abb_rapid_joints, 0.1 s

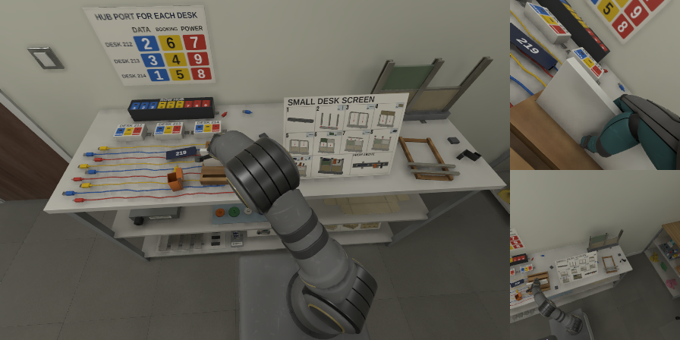R joints -49 38 -22 98 -30 18 64, 530 230 60, 0 0 -100, 100 -6 0, 8, tips 13 29 105, 18 49 105, 3 50 105. Torso joints 581. Base. Camera 13 155 694, 59 -4 -81, -6 -100 0
MoveAbsJ [-49.2,38.3,-22.0,98.4,-29.5,17.6,64.4], vmax, fine, tool0;
g_MoveTo 8.1;
Set_thumb [12.8,28.9,104.6];
Set_index [17.6,49.2,105.5];
Set_middle [3.2,50.0,105.5];
Set_torso [580.7];
Set_base [0.0,0.0,0.0];

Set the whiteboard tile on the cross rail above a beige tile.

MoveAbsJ [-46.8,31.9,-19.2,97.8,-28.2,23.7,59.5], vmax, fine, tool0;
g_MoveTo 0.0;
Set_thumb [13.0,37.4,102.3];
Set_index [17.2,42.2,103.1];
Set_middle [3.3,47.1,104.4];
